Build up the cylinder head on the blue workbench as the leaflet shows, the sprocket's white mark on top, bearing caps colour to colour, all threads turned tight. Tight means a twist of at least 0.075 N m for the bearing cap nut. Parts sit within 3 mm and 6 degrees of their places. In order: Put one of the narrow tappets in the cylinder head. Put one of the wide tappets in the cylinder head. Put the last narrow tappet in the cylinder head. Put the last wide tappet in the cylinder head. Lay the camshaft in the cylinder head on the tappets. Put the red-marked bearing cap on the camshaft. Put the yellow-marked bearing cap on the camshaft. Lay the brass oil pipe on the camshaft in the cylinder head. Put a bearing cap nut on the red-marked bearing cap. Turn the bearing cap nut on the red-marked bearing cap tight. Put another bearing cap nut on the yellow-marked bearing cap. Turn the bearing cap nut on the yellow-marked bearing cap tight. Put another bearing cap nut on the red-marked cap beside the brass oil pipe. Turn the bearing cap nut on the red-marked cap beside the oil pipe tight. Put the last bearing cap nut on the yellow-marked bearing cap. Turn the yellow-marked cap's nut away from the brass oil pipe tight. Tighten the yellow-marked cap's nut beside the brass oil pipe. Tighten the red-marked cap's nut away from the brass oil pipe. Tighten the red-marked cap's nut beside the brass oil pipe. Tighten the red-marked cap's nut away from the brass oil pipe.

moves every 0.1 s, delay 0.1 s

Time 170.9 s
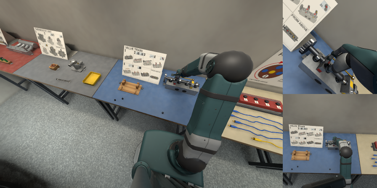C558 R579662393500600500522500597000t508537625i523555625m506544570e562549302

Rt510510496i497492496
Ri497491496
Rt509512496i498490496
hold
Rt504500500i498501500
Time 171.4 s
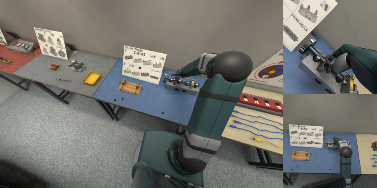C558 R579662393500600500522500597000t513535625i518557625m506544570e562549302

Rt503497500i498503500
Rt503496500i499505500
Rt499497499
Rt494499500i505502500
Rt489502500i509498500
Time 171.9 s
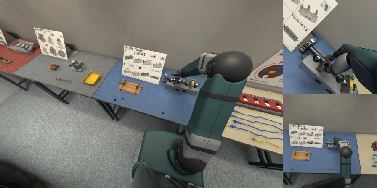C558 R579662393500600500522500597006t516532625i516562625m506544570e562549302

Rt489505500i511495500
Rt493506499i506494499
Rt501508499i500492498
Rt507511499i495489497
Rt509511498i495489497
